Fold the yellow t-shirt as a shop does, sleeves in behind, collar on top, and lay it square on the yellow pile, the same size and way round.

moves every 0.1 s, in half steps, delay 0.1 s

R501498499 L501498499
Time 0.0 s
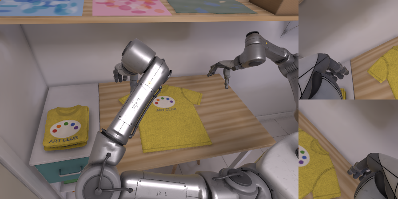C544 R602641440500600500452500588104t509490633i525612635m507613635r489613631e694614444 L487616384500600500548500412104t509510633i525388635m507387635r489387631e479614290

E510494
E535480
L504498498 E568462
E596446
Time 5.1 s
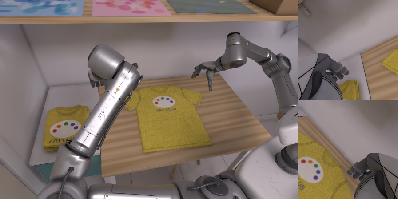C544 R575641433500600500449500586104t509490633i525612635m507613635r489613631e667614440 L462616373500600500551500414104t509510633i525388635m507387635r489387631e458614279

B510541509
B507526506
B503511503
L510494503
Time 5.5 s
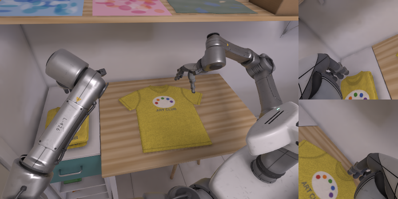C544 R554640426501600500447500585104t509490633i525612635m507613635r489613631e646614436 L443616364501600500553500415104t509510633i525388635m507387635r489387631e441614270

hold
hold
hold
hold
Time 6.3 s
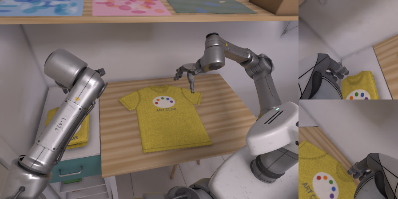C544 R554641427500600500447500585104t509490633i525612635m507613635r489613631e645614436 L443616364500600500553500415104t509510633i525388635m507387635r489387631e441614270

R486522505484510528500t501508500i500492500m500491500r500491500 L556524500500536500500t501492500i500509500m500509500r500509500
R488520506479510527500t502510500i500492499m500490500r500490500 L557522501500538500500t502490500i500508499m500510500r500510500
R489518504478510526500t502510500m500490500r500489500 L557522501500538500500t502490500i500505499m500511500r500510500
R488516506476512525500t502510500i500494499m500489500r500489500 L557524501500536500500t502490500i500505499m500511500r500511500
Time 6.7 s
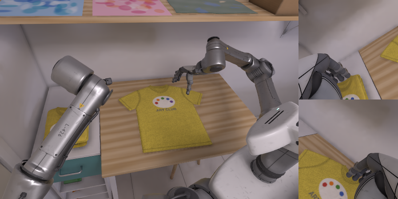C544 R550644427483598490452500588088t510499634i525602636m506604635r489604631e650621437 L453620364500600500533500406088t510501634i525398636m506396635r489396631e441616267

R488512506476512522500t502510500i500492500m500489500r500489500 L554524501501536498500t502489500i500508500m500511500r500511500
R491512506475512519500t502510500i500490500m500490500r500495500 L554526501501536498500t502490500i500510500m500505500r500505500
R491510506475512519500t501504500i500494500m500495500r500495500 L554528501501536498500t501496500i500505500m500505500r500505500
R492510507475514519500t501503500i500494500m500497500r500496500 L556530500498536499500t500497500i500505500m500504500r500504500
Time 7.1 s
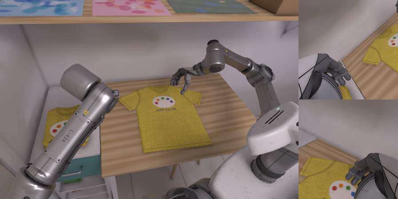C544 R547647428467591476458509591065t512511634i525593635m506590635r489592631e654628437 L464626365500600500508500400065t512489634i525406635m506409635r489408631e440620267

R492510507475514516500t500503500i500498500 L556530500498536499500t500499500i500501500m500501500
R492508507475514516500t501512499i500493500m500496499 L554532501500536500500t501488499i500507499m500503499
R492508507475512516500t500500501i500499500m500499500 L554534501501536498500t500499500i500502500m500501500
R492506507475512516500t500498500 L556534500500536497500t500493500i500505500m500504500
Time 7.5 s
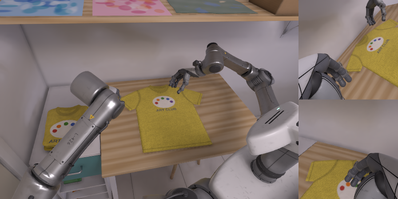C544 R544649429453581464466520592054t513517634i525588635m506587635r489588631e657635436 L475632365499600500482500402057t513484634i525411635m506412635r489412631e439624269

R492506507474514515500 L556538500498538499500t499505501i500499501m500500501
R492506507472516514500m500501500 L554538501500536500500t499504500
R491506506472516514500 L554542501500536500500
R492506507472514514500 L556544500500536500500
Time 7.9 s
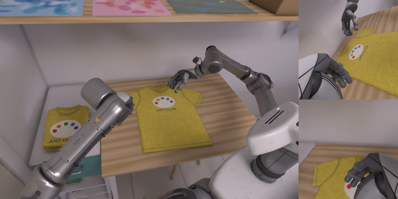C544 R542650431440566455473536589056t513515634i525587635m506587635r489588631e659642435 L487641366500600500454500411055t513484634i525413636m506413636r489412631e438632276

R494506505473514512500 L556546500500538500500
R494504505473514512500 L554546498501536498500
R494502505472514511500 L554548498501536498500
R492504507472516511500 L554550498500536500500
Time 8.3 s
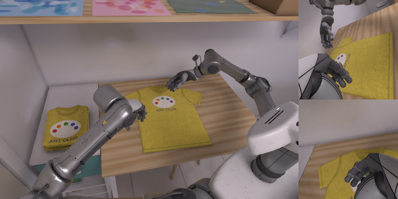C544 R540651432431553450477549584056t513515634i525587635m506587635r489588631e660647434 L497650366500600500435500424057t513486634i525413636m506413636r489412631e438638281

R492504507473516509500 L554552501498536499500
R492504507473514509500 L554552501498536499500
R492502507473514509500 L556554500500536500500
R494502505472516511500 L556554500500536500500
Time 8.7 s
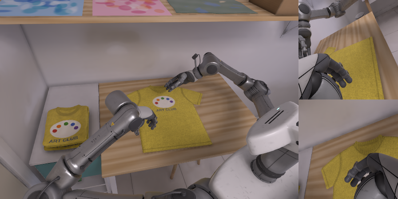C544 R538651433423537449481564575056t513515634i525587635m506587635r489588631e660652434 L508661366500600500418500443057t513486634i525413636m506413636r489412631e440646290

R492502504470516510500 L556556500501536498500
R491502506471516508500 L553556500501536498500
R491502506474514508500 L553556500500536500500
R494500505477512507500 L550554500500534500500
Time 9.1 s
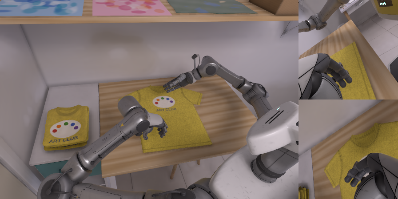C544 R536651435415522452484577562056t513515634i525587635m506587635r489588631e660657433 L519672366500600500406500466057t513486634i525413636m506413636r489412631e443656299

R498500503485508504500 L533534500500522500500
L514512498
hold
hold
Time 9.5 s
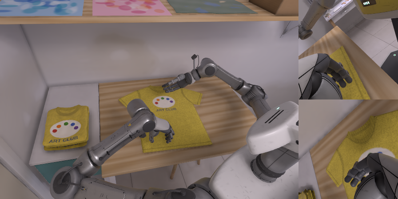C544 R535651437412514455486583553056t513515634i525587635m506587635r489588631e660659432 L526680367500600500402500482057t513486634i525413636m506413636r489412631e446662306

hold
hold
R501498496 L500498497
R499496494
L500498497
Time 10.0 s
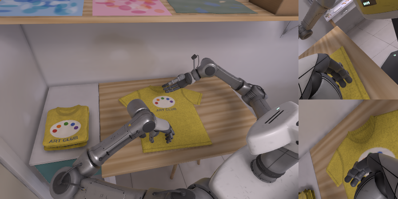C544 R535651436412514455485583554056t513515634i525587635m506587635r489588631e660659432 L526680366500600500402500481057t513486634i525413636m506413636r489412631e446662306

hold
hold
R501500498
Re497506498 Le501502498
Re499502494 Le504498495
